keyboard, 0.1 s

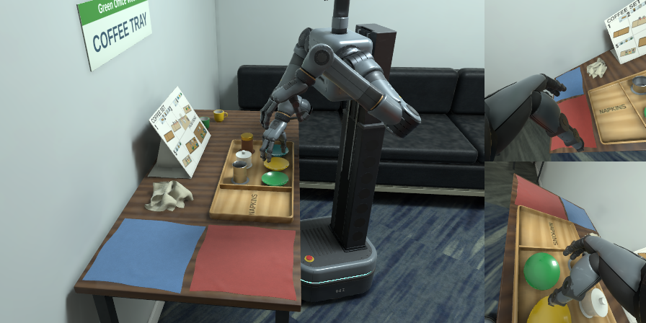R 119 752 1404, 1 100 -2, -71 -1 -70, 87, tips 17 -5 123, 28 97 125, 6 100 124, -13 40 66. L 116 487 1133, 0 100 0, 98 0 20, 96, tips 17 13 122, 29 -106 123, 6 -107 125, -18 -107 121. Base. Camera 868, -1 49 87, 100 2 0

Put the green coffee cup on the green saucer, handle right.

R> a6 r9 w16 q2 x8 thumb 0 7 1 index 0 -2 0 middle 0 -4 0 ring 0 1 -2
